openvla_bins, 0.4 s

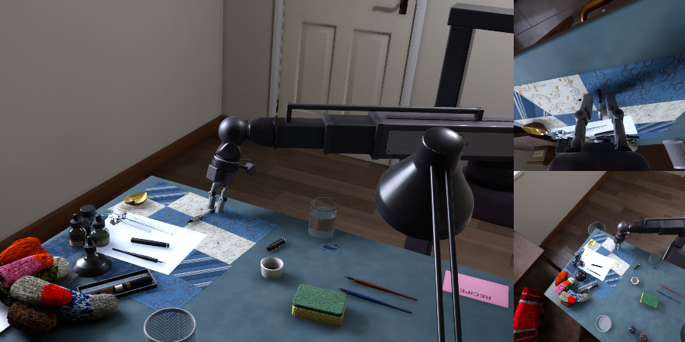R -103 88 1372, -24 94 22, 72 33 -61, 18. Camera 703, 4 -90 -44

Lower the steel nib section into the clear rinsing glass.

127 130 129 136 131 122 56
